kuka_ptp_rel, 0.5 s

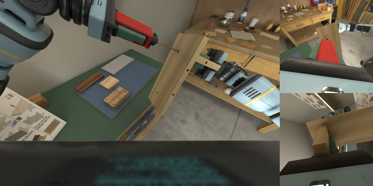R joints 55 54 -48 95 1 67 14, 427 -187 382, -14 89 43, -36 35 -86, 18. L joints 92 36 -52 114 99 -58 -12, 408 1 469, 18 -88 -43, -98 -10 -19, 42. Torso joints 512. Base. Head 0 50. Camera 97 0 583, 64 0 -77, 0 -100 0

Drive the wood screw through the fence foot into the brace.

R: GRIP(0.0)
L: PTP_REL {A1 -0.02, A2 -0.36, A3 -0.22, A4 -0.20, A5 -0.35, A6 0.13, A7 0.07}
L: GRIP(31.8)
